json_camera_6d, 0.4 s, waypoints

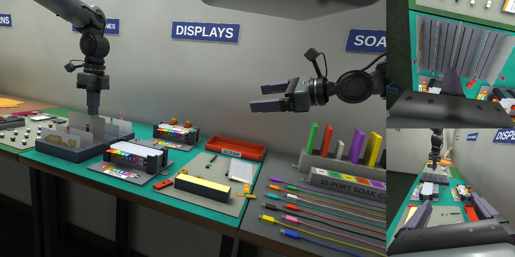R 181 -83 652, -82 3 57, 47 -53 71, 94. L -332 -58 809, -12 97 22, 37 -16 91, 0. Base. Camera 316, 10 -96 -25
{"right": {"position": [0.181, -0.083, 0.652], "rotation": [-0.326, -0.847, -0.421, 0.465, -0.531, 0.708], "gripper": 0.094}, "left": {"position": [-0.332, -0.058, 0.809], "rotation": [-0.920, -0.190, 0.343, 0.374, -0.163, 0.913], "gripper": 0.000}, "base": [0.000, 0.000, 0.000]}

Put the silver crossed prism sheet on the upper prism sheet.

{"right": {"position": [0.181, -0.083, 0.651], "rotation": [-0.326, -0.847, -0.420, 0.465, -0.531, 0.708], "gripper": 0.094}, "left": {"position": [-0.320, -0.114, 0.763], "rotation": [-0.921, -0.191, 0.341, 0.390, -0.435, 0.811], "gripper": 0.000}, "base": [0.000, 0.000, 0.000]}
